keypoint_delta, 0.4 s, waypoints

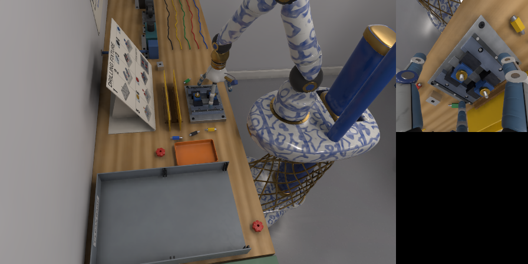R 131 840 866, 0 100 0, -94 0 -33, 142, tips 0 -81 147, 71 41 147, -71 41 147. Base. Camera 910, 6 79 61, 100 -7 0

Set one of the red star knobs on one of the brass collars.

R493489491483500495517501504t500512500i490494500m510494500
